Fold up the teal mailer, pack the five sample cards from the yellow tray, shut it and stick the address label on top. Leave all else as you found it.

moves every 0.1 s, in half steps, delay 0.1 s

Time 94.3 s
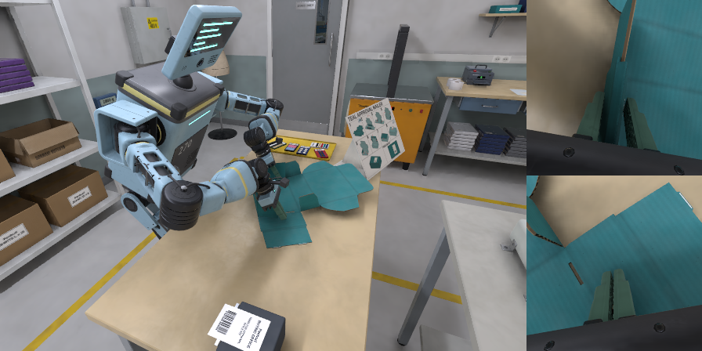C531 R512657442547587488476499403002e442598386 L511656514547588500508496400026e506603588

R491502484500520500500 L542500485504522499506
R490502482500522500500 L547500482504524499500
R488502483500524500500 L550502479501526498500
R488502483500524500500 L551502476501528498500
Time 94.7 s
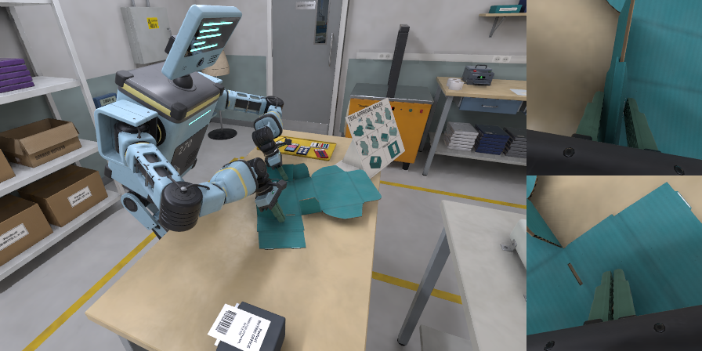C531 R510657438545587481461500408002e442599386 L520656510546588493492496400026e506600590

R487502485500524500500 L551500476501526498500
R488502489500522500500 L549500477501524496500
R489502491500520500500 L545500478501524496500e505484494
R491502492501516502500 L538500480501520498500
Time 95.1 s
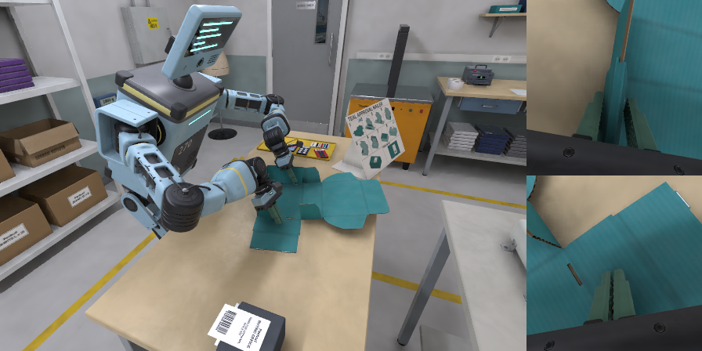C531 R507657436541587472444500417002e443600387 L531657504544588484474496404026e507597590

R494502494501512502500 L529500485501514498500
R497502497500506500500 L517500493501508496500
hold
L504500501
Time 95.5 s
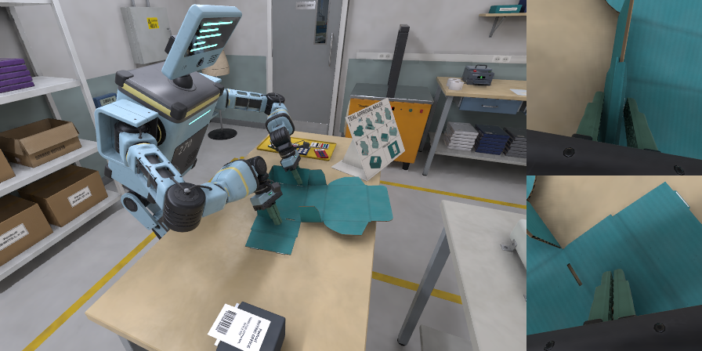C531 R507657435538587469437500422002e443601387 L535657501543588481466496406026e508595588

hold
L502500501501502498504
L499498504503498497500
L494498506505496496519
L490496507507494496500
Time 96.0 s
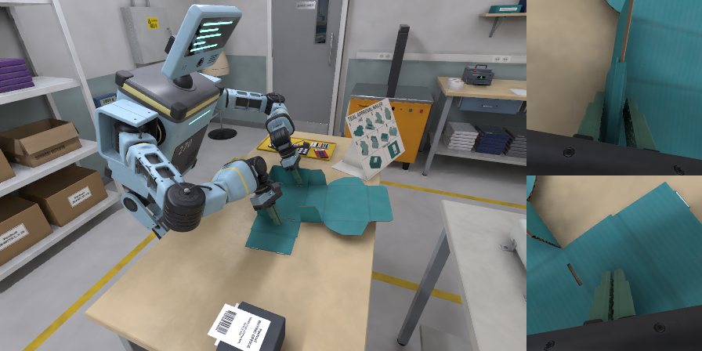C531 R507657435538587469438500422002e443601387 L535657501543589482466497406024e508595588

L488496510507492496533
L476494516504492499500
L466488519501492502509
L470480503503494516500
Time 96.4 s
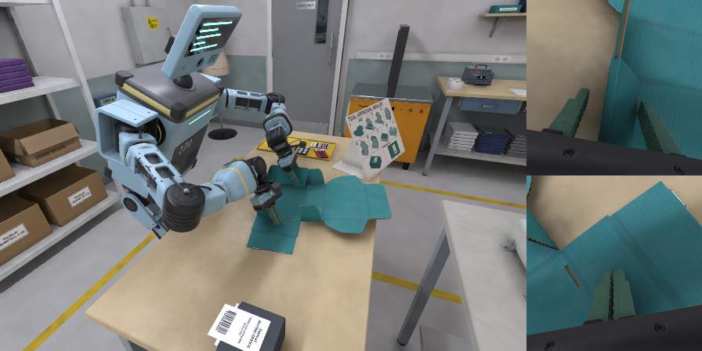C531 R506657435538587470438500422002e443601387 L532655504545588487471501404061e508595587

L476474482505498530500
L478470477502502539500
L480470483493504544500
L483468493483506547500
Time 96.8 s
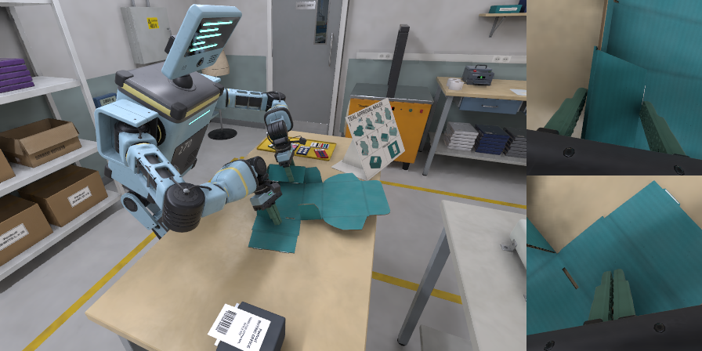C531 R506657435538587470438500422002e443601387 L526650502528595490473497404066e509592585

L487468500476506545503
L494474514475504535500
L502484529478504523500
L507492536486502510500
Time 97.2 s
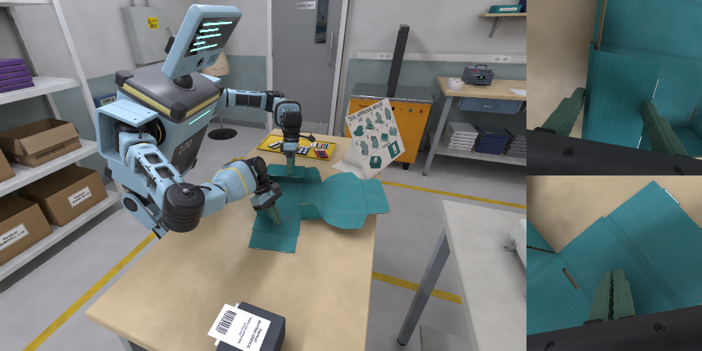C531 R506657435538587470438500421002e443601387 L523644502497597474474474407070e507592592

L509496537497502503500
L510494539511500497500
L512492540527500494500
L512490538537500491500
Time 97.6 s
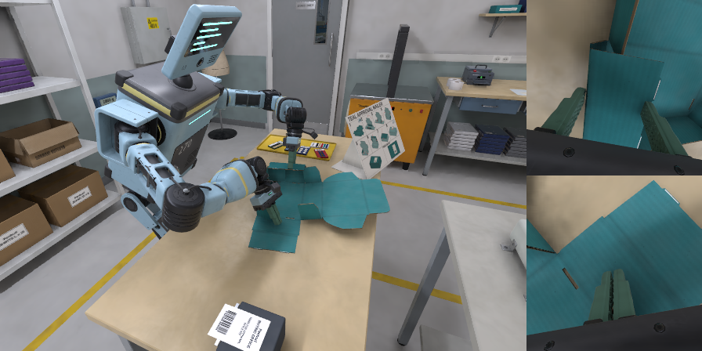C531 R506657435538587470438500421002e443601387 L525642510492596472474471408070e505592599

L512488538537500491500
L511484545529500491500
L513480548519500494500
L510468541510500497500
